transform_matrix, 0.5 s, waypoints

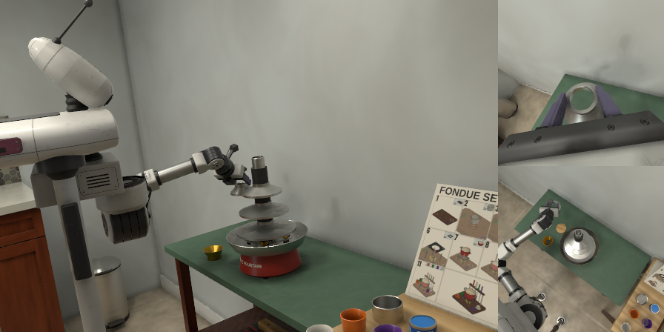R 729 460 238, 59 55 -59, 68 -73 0, 53. Base. Camera 124 -1309 652, 34 92 -19, 93 -36 -11
matrix: 0.430 0.681 0.593 0.729 0.398 -0.733 0.552 0.460 0.810 -0.002 -0.586 0.238; gripper: 0.053
base: 0.000 0.000 0.000

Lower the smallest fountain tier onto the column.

matrix: 0.446 0.649 0.616 0.707 0.385 -0.760 0.523 0.323 0.808 0.005 -0.589 0.384; gripper: 0.040
